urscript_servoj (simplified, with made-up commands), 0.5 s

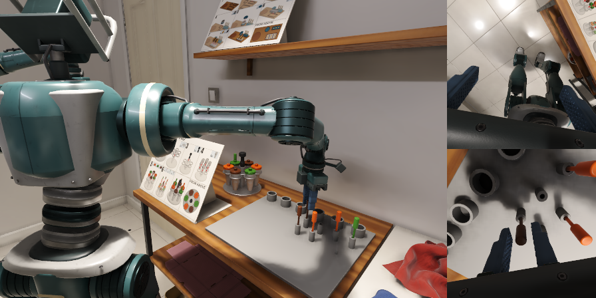R joints 78 110 -101 89 -84 68 -125, 221 -648 101, 2 2 -100, -98 -22 -2, 27. L joints 124 49 -87 123 125 -102 78, 309 170 389, 0 0 -100, 0 -100 0, 110. Torso joints 470. Base. Camera -552 -432 511, 96 8 -28, 8 -100 -1
right: servoj([1.3673, 1.9123, -1.7602, 1.5462, -1.4628, 1.1794, -2.1900])
right: rq_move(192)
left: servoj([2.1567, 0.8627, -1.5112, 2.1413, 2.1752, -1.7729, 1.3542])
left: rq_move(0)
set_torso([0.470])
set_base([0.000, 0.000, 0.0000])

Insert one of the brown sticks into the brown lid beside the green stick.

right: servoj([1.3672, 1.9097, -1.7594, 1.5450, -1.4629, 1.1800, -2.1885])
right: rq_move(255)
